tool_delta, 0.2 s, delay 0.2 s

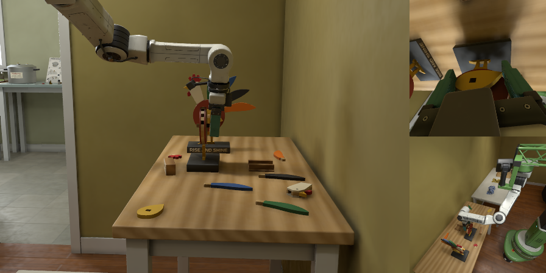R 34 245 1415, -6 98 19, -6 18 -98, 85. Base. Camera 1175, 0 19 98, 100 0 0

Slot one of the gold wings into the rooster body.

R496500500500500500491 B500500500
